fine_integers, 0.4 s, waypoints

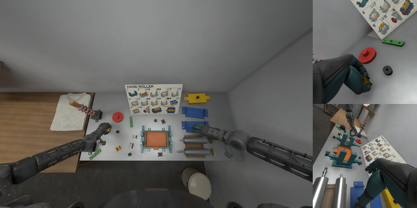R 281 -295 1003, 1 0 -100, 53 85 0, 96, tips 15 -12 123, 21 106 124, 4 106 125, -13 107 122. L 335 397 823, 1 -1 -100, -99 13 -1, 20, tips 15 -27 124, 21 -62 126, 4 -60 125, -13 -63 121. Base. Head 0 69. Camera 216 0 1723, 36 0 -93, 0 -100 0
28115,-29502,100254,8568,30106,11,9600,1500,-1207,12306,2111,10567,12423,396,10635,12531,-1254,10672,12161,33489,39673,82310,-20755,23574,-154,1960,1495,-2669,12403,2119,-6226,12551,435,-6032,12453,-1265,-6335,12140,0,0,0,8,12015

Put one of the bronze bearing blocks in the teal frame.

28123,-29509,100262,8568,30105,11,9600,1492,-1200,12307,2112,10562,12425,393,10631,12533,-1256,10666,12164,33231,38687,87188,-19678,24434,-69,400,1592,-4102,12020,2080,-5276,12246,438,-5718,12365,-1276,-6011,12079,-1,1,-5,15,12013
